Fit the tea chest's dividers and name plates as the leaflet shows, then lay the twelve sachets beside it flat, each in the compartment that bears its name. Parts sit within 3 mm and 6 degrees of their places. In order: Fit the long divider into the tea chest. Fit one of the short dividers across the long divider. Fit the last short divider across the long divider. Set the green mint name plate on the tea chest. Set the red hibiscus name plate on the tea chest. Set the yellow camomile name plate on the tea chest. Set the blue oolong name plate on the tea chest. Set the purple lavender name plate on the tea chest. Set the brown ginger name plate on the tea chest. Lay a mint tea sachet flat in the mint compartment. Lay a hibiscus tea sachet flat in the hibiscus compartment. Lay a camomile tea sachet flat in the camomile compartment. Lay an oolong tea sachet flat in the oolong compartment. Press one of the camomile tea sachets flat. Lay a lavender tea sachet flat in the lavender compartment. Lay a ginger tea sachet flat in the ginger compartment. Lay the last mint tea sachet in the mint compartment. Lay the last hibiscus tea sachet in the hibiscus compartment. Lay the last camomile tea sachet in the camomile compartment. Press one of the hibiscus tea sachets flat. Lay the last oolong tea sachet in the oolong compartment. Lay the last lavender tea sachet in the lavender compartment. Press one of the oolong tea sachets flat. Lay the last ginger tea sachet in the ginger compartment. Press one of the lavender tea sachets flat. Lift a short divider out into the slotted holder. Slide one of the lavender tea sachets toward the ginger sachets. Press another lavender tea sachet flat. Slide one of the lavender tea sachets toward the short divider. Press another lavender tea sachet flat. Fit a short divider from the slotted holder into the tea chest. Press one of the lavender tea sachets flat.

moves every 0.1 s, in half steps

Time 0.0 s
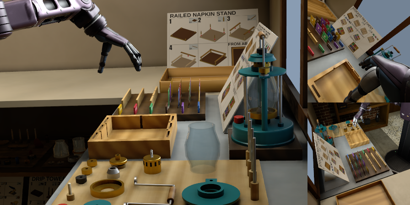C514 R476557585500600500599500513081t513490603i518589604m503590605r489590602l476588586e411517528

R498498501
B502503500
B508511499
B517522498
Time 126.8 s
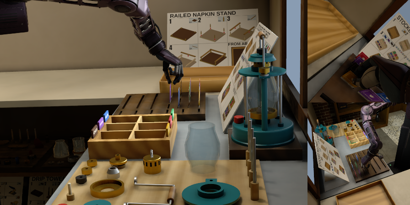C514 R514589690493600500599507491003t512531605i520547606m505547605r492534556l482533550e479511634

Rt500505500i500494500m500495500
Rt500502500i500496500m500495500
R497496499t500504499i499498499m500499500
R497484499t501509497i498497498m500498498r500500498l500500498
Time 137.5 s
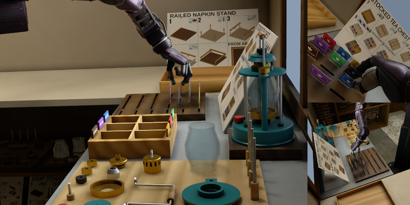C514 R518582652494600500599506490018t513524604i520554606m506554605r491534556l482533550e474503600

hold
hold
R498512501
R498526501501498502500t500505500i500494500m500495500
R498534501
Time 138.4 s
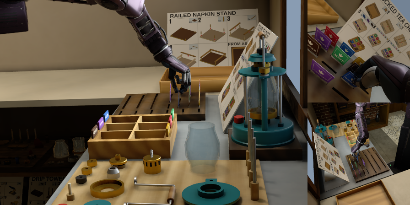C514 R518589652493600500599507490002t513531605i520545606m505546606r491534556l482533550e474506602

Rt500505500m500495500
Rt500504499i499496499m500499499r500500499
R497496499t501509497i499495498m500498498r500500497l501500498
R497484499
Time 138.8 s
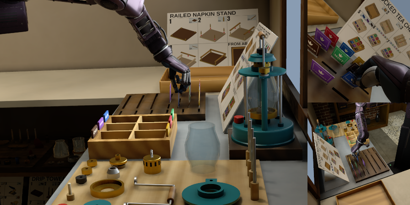C514 R518589652494600501599506490000t513532605i521543606m505544605r491534554l482533549e474506601

R494468499t501510497i498493498m500496499
R485456488r500500498l500500498e491476475
R472454471e482472457
R451460446499500503500
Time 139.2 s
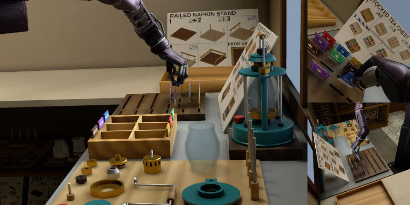C514 R515581648494600501599506490000t512532605i520542606m506544606r492534552l482533547e473502597

R432466425i499494498m499496498r500500498l501501498
R419474412
R417478408499502503500
R418482410r500501498l500500498
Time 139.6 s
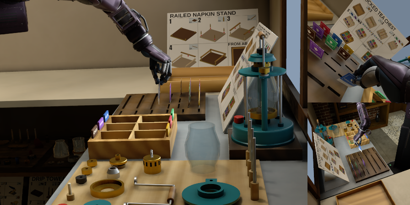C514 R501577632492600501599508490000t512531605i521542605m505544606r492534550l483534545e461501579

R419484412500502504500
R419484412
R420484409500502504500e371506421
R421486411e365508435
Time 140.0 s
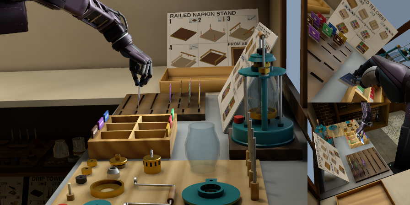C514 R488574616491600502599509489000t512531605i521541605m505544606r492534549l482534544e440502562

R423492414t502510497r500501499l500501500e361506447
R426500419499500503500e372498464
R433506426e384490475
R451518446499502503500e419490485
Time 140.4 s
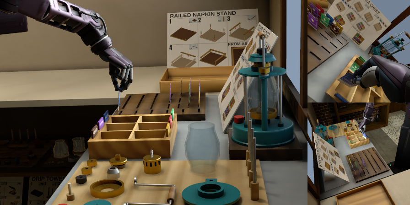C514 R473573599489599502599511489000t512531605i521542605m505544606r492535548l482535544e415502554

R468526466499502503500e456498495
R486522485
hold
hold
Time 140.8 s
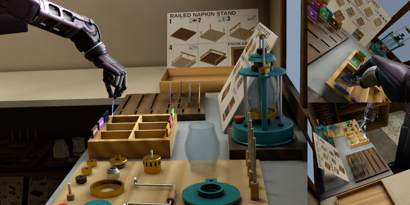C514 R470577596488599502599512488000t512531605i521542605m505544606r492535548l482535544e409501553

Rt503511496m500495497
hold
hold
R502500503
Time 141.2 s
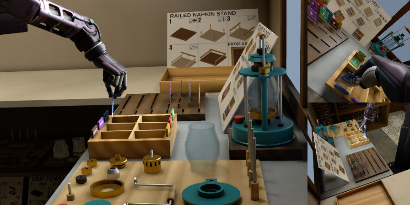C514 R470577596488599502599512488000t513531605i521542605m506544605r492535548l482535544e409501553

R505500504
hold
R502500503
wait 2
R500500504497508502500
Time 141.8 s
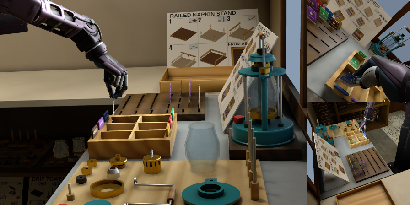C514 R471577596488599502599512488000t513531605i521542605m506544605r492535548l482535544e410501553

R500498504495514503500
R500498504492520505500
R502500503492520505500
R500512504
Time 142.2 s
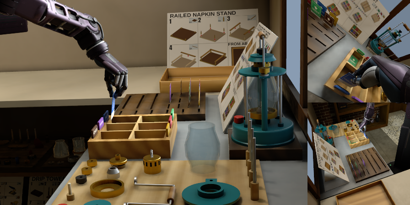C514 R471577596486599499596514477000t513531605i521542605m506544605r492535548l482535544e414502554

R500526504497502502500
R499540503498494501500
R501546502500492500500e536492508
R499542503e536490508
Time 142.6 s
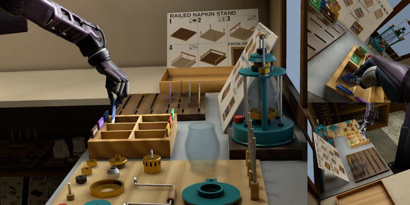C514 R471583596485599498596514477000t513531605i521542605m506544605r492535548l482535544e419503555

R498534504500496500500e534492509
R498520504
hold
hold
